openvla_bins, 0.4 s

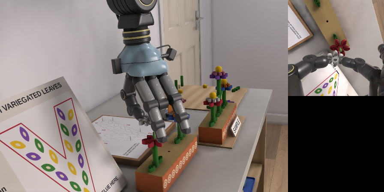R 5 55 773, 11 96 24, 54 15 -83, 26, tips 0 -28 158, 30 101 173, 0 21 161, -30 100 174. Camera 442, -7 -95 -29

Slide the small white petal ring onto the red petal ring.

135 133 126 128 127 128 18 128 128 128 128 128 128 128 128 128 128 128 128
